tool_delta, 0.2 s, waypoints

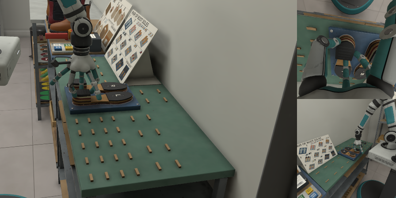R -216 570 1256, 0 100 -1, 48 1 88, 54, tips 0 -37 148, 112 -36 130, 17 23 149, -25 31 149, -112 -37 129. Base. Camera 641, 3 42 91, 100 -8 0

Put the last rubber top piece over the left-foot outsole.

R501499502500500500485t500501499i501500499m499500499r501500499l500500500 B500500500
